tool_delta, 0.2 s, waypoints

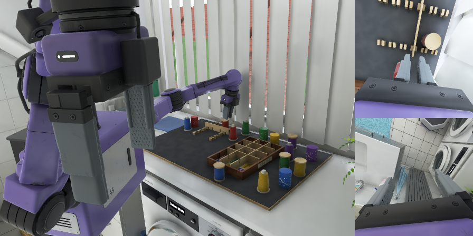R -66 128 255, 0 100 0, 32 0 95, 94. L 224 505 1418, -14 98 16, 75 0 67, 20. Base. Camera 622, -2 33 94, 100 7 0

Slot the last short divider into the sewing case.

R500500500 L500500502500500500500 B500500500
